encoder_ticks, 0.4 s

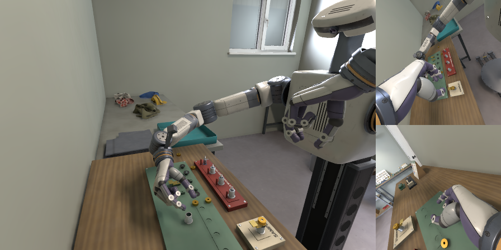R joints 69 25 -78 66 136 -48 -4, 598 43 84, -54 71 -46, 80 60 -1, 21, tips 15 22 124, 15 72 126, 6 43 74, -10 40 66, -22 39 60. L joints 71 52 -28 122 111 -99 -4, 380 180 293, 0 0 -100, -23 97 0, 25, tips 15 -27 124, 24 -67 125, 6 -67 125, -10 -40 66, -21 -39 59. Torso joints 659. Base. Camera 740 439 457, -32 -88 -35, -94 34 0
2828,2335,1164,2801,3596,1498,2007,21,15,22,124,15,72,126,6,43,74,-10,40,66,-22,39,60,2855,2637,1734,3438,3310,922,2001,25,15,-27,124,24,-67,125,6,-67,125,-10,-40,66,-21,-39,59,659,0,0,2048

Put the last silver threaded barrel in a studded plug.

2823,2332,1166,2796,3596,1496,2001,21,15,22,124,16,72,126,7,43,74,-10,40,66,-21,39,60,2855,2637,1734,3438,3309,922,2001,25,15,-27,124,24,-67,125,6,-67,125,-10,-41,65,-21,-39,59,659,0,0,2048
